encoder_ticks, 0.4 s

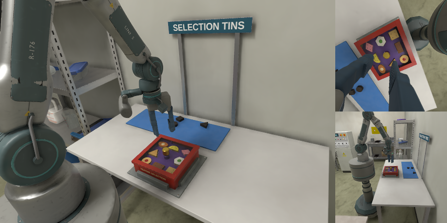R joints 20 18 132 0 29 -55, 392 -132 179, 0 0 -100, -57 82 0, 44. Torso joints 231. Base. Camera -177 -444 611, 80 37 -48, 36 -93 -11
2277,2254,3555,2049,2381,1422,44,231,0,0,2048

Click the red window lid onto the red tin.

2277,2242,3548,2048,2401,1423,44,231,0,0,2048
